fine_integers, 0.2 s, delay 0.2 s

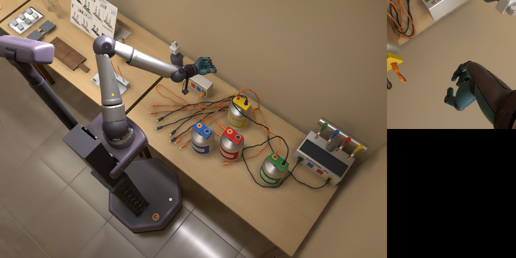R 626 -145 1174, 69 -72 -10, 55 61 -57, 9, tips 18 30 106, 18 64 107, 6 43 74, -10 40 67, -21 39 60. Base. Camera -188 -727 2588, 31 30 -91, 63 -77 -4
62606,-14493,117430,1722,17816,-10524,851,1759,3004,10614,1802,6392,10750,616,4319,7408,-972,4029,6660,-2129,3902,5980,0,0,0

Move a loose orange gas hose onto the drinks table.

61496,-5682,106811,1021,21165,-9298,938,1729,2984,10565,1803,6423,10760,568,4344,7396,-972,4030,6568,-2109,3905,6004,12,3,0
